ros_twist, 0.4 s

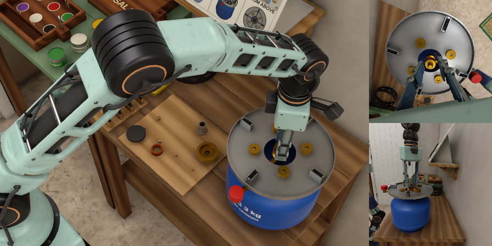R 554 -206 246, 0 0 -100, -79 -62 0, 37. Camera -5 -518 1214, 38 43 -82, 73 -68 -2

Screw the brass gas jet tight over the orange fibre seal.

twist: {linear: {x: 0.000, y: -0.001, z: 0.001}, angular: {x: -0.01, y: -0.01, z: 2.22}}
gripper: {position: 0.037}
